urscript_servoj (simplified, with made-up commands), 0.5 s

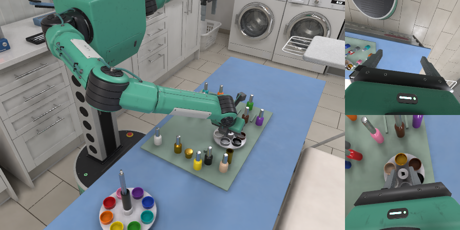R joints 88 27 -111 78 -60 45 -52, 677 -46 46, 2 53 -85, 100 -4 0, 38. L joints 107 92 -78 133 110 -111 45, 338 423 310, 1 0 -100, 0 100 0, 110. Torso joints 613. Base. Camera 881 -823 721, -41 68 -61, 85 52 1
right: servoj([1.5444, 0.4673, -1.9305, 1.3600, -1.0488, 0.7882, -0.9092])
right: rq_move(167)
left: servoj([1.8676, 1.5972, -1.3609, 2.3197, 1.9159, -1.9346, 0.7848])
left: rq_move(0)
set_torso([0.613])
set_base([0.000, 0.000, 0.0000])

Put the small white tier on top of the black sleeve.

right: servoj([1.5666, 0.4749, -1.9251, 1.3759, -1.0472, 0.8039, -0.8935])
right: rq_move(255)
set_base([0.000, 0.000, -0.0002])
